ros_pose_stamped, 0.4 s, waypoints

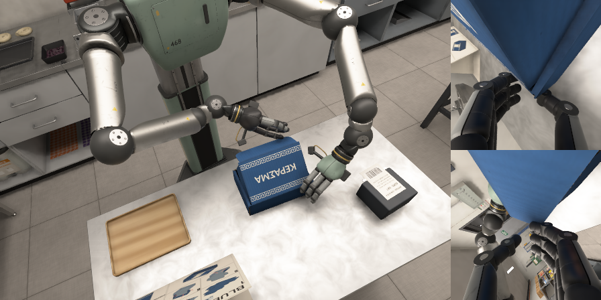R 457 122 182, 63 68 -37, -58 11 -80, 14, tips 0 -17 145, 23 15 146, 0 15 146, -23 15 147. L 649 99 54, 4 -65 -76, -12 75 -65, 15, tips 0 17 145, 23 -15 146, 0 -15 146, -23 -16 146. Base. Camera 896 -281 867, -56 24 -80, 52 85 -11
right_pose: {position: {x: 0.4575, y: 0.1222, z: 0.1816}, orientation: {x: -0.664, y: 0.492, z: -0.062, w: 0.560}}
right_gripper: {position: 0.0137}
right_thumb: {thumb_x: 0.0000, thumb_y: -0.0167, thumb_z: 0.1450}
right_index: {index_x: 0.0230, index_y: 0.0149, index_z: 0.1465}
right_middle: {middle_x: 0.0000, middle_y: 0.0147, middle_z: 0.1465}
right_ring: {ring_x: -0.0230, ring_y: 0.0150, ring_z: 0.1469}
left_pose: {position: {x: 0.6485, y: 0.0991, z: 0.0536}, orientation: {x: 0.063, y: -0.935, z: 0.349, w: 0.001}}
left_gripper: {position: 0.0150}
left_thumb: {thumb_x: 0.0000, thumb_y: 0.0174, thumb_z: 0.1448}
left_index: {index_x: 0.0230, index_y: -0.0154, index_z: 0.1464}
left_middle: {middle_x: 0.0000, middle_y: -0.0153, middle_z: 0.1460}
left_ring: {ring_x: -0.0230, ring_y: -0.0158, ring_z: 0.1464}
base: {forward: 0.0000, left: 0.0000, turn_left: 0.000}

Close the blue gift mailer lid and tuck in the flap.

right_pose: {position: {x: 0.4743, y: 0.1189, z: 0.1596}, orientation: {x: -0.662, y: 0.506, z: -0.070, w: 0.549}}
right_gripper: {position: 0.0198}
right_thumb: {thumb_x: 0.0000, thumb_y: -0.0192, thumb_z: 0.1450}
right_index: {index_x: 0.0230, index_y: 0.0210, index_z: 0.1475}
right_middle: {middle_x: 0.0000, middle_y: 0.0182, middle_z: 0.1465}
right_ring: {ring_x: -0.0230, ring_y: 0.0174, ring_z: 0.1469}
left_pose: {position: {x: 0.6485, y: 0.0991, z: 0.0536}, orientation: {x: 0.070, y: -0.935, z: 0.348, w: -0.001}}
left_gripper: {position: 0.0160}
left_thumb: {thumb_x: 0.0000, thumb_y: 0.0178, thumb_z: 0.1450}
left_index: {index_x: 0.0230, index_y: -0.0161, index_z: 0.1465}
left_middle: {middle_x: 0.0000, middle_y: -0.0164, middle_z: 0.1462}
left_ring: {ring_x: -0.0230, ring_y: -0.0160, ring_z: 0.1464}
base: {forward: 0.0000, left: 0.0002, turn_left: 0.001}
